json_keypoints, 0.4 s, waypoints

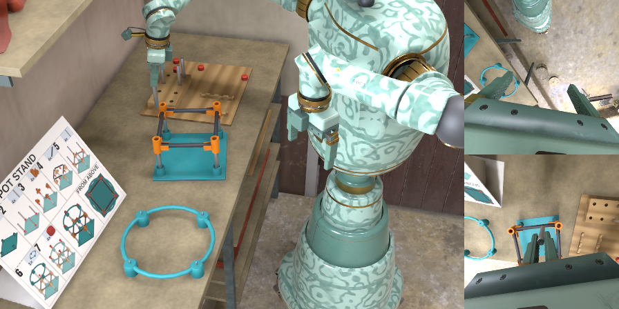R 519 -313 268, 17 -5 -98, -29 -96 -1, 12. L 313 253 380, 0 0 -100, -23 97 0, 110. Base. Camera 807 1109 1228, -26 -71 -66, -93 37 -4
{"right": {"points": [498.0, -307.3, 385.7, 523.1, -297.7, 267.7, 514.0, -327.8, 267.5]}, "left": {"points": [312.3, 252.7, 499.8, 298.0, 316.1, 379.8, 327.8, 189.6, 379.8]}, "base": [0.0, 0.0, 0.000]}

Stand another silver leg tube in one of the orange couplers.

{"right": {"points": [521.4, -218.5, 376.2, 544.6, -214.4, 258.1, 538.8, -233.7, 258.0]}, "left": {"points": [312.2, 252.7, 499.2, 297.7, 315.9, 379.1, 327.6, 189.4, 379.2]}, "base": [0.0, -0.1, -0.001]}
